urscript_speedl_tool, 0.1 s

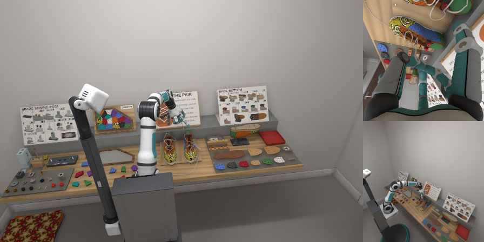R -57 919 1471, 31 94 14, 48 -28 83, 1, tips 0 -7 132, 89 -29 145, 6 6 133, -7 7 133, -100 -33 140. Base. Camera 1203, -3 53 85, 100 5 0

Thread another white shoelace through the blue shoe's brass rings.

speedl(in_tool([0.001, 0.100, -0.213, -0.54, 0.35, 1.81]), a=5)
rq_move(255)
set_thumb([0.000, -0.006, -0.009])
set_index([0.000, 0.000, 0.000])
set_middle([0.000, 0.000, 0.000])
set_ring([0.000, 0.000, 0.000])
set_little([0.000, 0.000, 0.000])
set_base([0.000, 0.000, 0.00])
